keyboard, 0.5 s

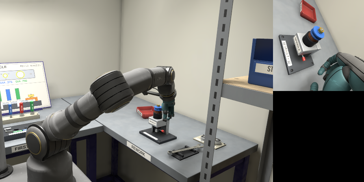R 139 354 940, 0 99 -15, 44 13 89, 11, tips 14 23 90, 14 56 91, 6 37 62. Base. Camera 466, 1 24 97, 100 -4 0

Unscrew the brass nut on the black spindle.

> a8 r20 w28 i2 e21 l1
